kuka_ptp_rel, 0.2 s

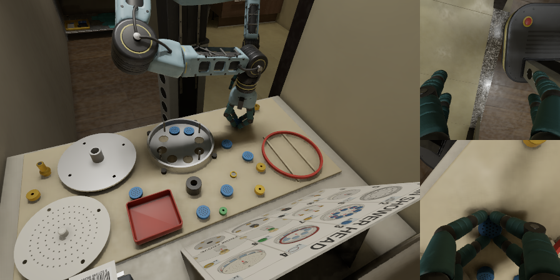R joints 49 31 -87 106 51 -82 40, 347 -65 827, 0 0 -100, 80 60 0, 2, tips 19 -11 130, 19 8 129, -19 12 130, -19 -7 128. L joints -61 32 -14 98 5 -32 120, 0 310 639, 0 0 -100, 0 -100 0, 112, tips 19 66 131, 19 -66 131, -19 -66 131, -19 66 131. Torso joints 783. Base. Camera 743 -527 1358, -52 45 -73, 59 80 8

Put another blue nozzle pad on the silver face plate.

R: PTP_REL {A1 0.75, A2 0.57, A3 0.78, A4 2.06, A5 0.91, A6 -1.67, A7 0.62}
R: GRIP(0.0)
R: SET_index({index_x 0.0, index_y 1.7, index_z 0.8})
R: SET_ring({ring_x 0.0, ring_y -2.3, ring_z 1.6})
